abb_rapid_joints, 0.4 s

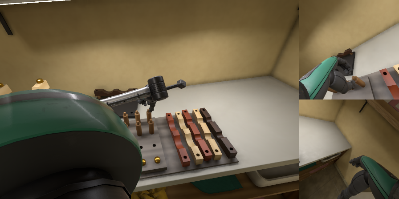R joints 84 35 -51 115 58 -111 61, 464 -93 333, 0 0 -100, 100 0 0, 96, tips 15 -12 123, 21 106 124, 4 106 125, -13 107 122, -28 104 102. L joints -24 64 25 129 20 -106 92, 349 508 126, 4 19 -98, -20 -96 -19, 27, tips 15 -26 125, 24 -68 125, 7 -68 125, -10 -40 66, -21 -39 60. Torso joints 297. Base. Head 56 33. Camera 83 73 520, 44 69 -57, 82 -57 -6
T_ROB_R: MoveAbsJ [84.4,35.0,-51.0,115.3,58.3,-110.5,61.3], vmax, fine, tool0;
T_ROB_R: g_MoveTo 96.0;
T_ROB_R: Set_thumb [14.9,-12.0,123.1];
T_ROB_R: Set_index [21.1,105.6,124.2];
T_ROB_R: Set_middle [3.9,106.3,125.3];
T_ROB_R: Set_ring [-12.6,106.7,121.6];
T_ROB_R: Set_little [-28.2,104.4,102.2];
T_ROB_L: MoveAbsJ [-24.4,64.1,25.1,129.0,19.7,-106.2,91.8], vmax, fine, tool0;
T_ROB_L: g_MoveTo 27.4;
T_ROB_L: Set_thumb [15.2,-25.8,124.5];
T_ROB_L: Set_index [24.0,-68.3,125.2];
T_ROB_L: Set_middle [6.6,-68.1,125.3];
T_ROB_L: Set_ring [-9.6,-40.3,65.7];
T_ROB_L: Set_little [-21.5,-39.2,59.5];
Set_torso [297.1];
Set_base [0.0,0.0,0.0];
Set_head [55.5,32.6];

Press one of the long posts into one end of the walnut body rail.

T_ROB_L: MoveAbsJ [-24.7,63.4,22.7,127.8,18.1,-104.5,93.2], vmax, fine, tool0;
T_ROB_L: g_MoveTo 14.0;
T_ROB_L: Set_thumb [15.2,-32.1,124.5];
T_ROB_L: Set_index [24.0,-61.4,125.2];
T_ROB_L: Set_middle [6.5,-60.1,125.3];
T_ROB_L: Set_ring [-9.6,-40.4,65.3];
T_ROB_L: Set_little [-21.4,-39.5,59.5];
